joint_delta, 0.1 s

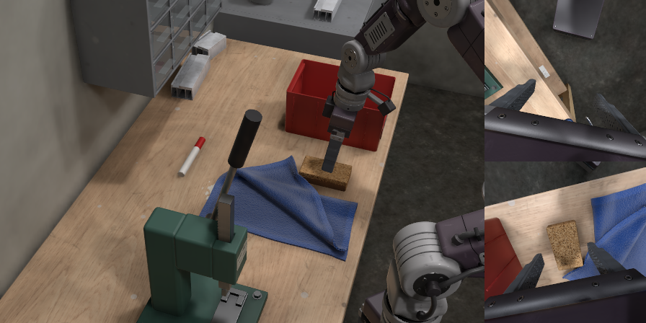R joints 78 46 101 9 27 -41, 168 -595 77, 9 -8 -99, 70 72 0, 84. L joints -27 40 77 0 63 27, 458 -21 210, 0 0 -100, 0 100 0, 110. Torso joints 772. Camera 860 313 1031, -34 -67 -66, -90 44 2

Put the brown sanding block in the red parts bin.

R498506499503493501500 L499500499500501501500
